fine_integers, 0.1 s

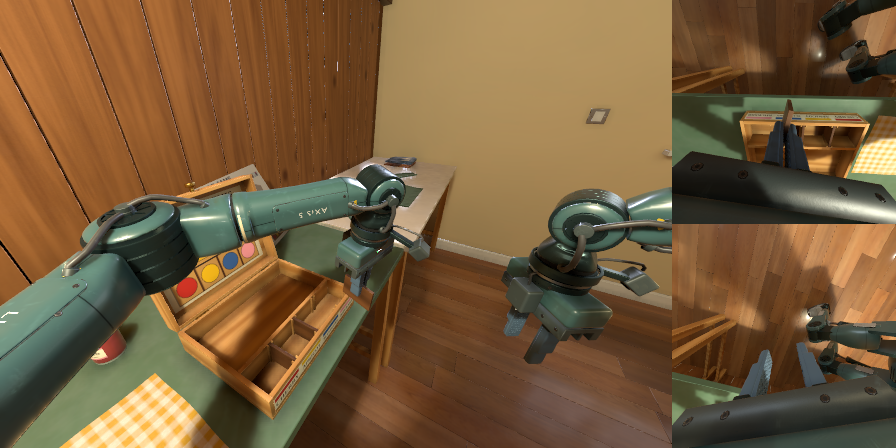R 358 -301 173, -1 1 -100, -100 0 1, 36. L 486 -62 175, 9 10 -99, -71 71 1, 5. Base. Camera 121 -4 507, 88 -3 -47, -4 -100 0
35828,-30085,17272,22137,-22217,-228,3597,48622,-6242,17549,-11606,27924,833,471,0,0,0

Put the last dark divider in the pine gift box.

35779,-30036,17314,22146,-22223,-211,3597,48570,-6202,17583,-11602,27919,834,0,3569,-1920,1022
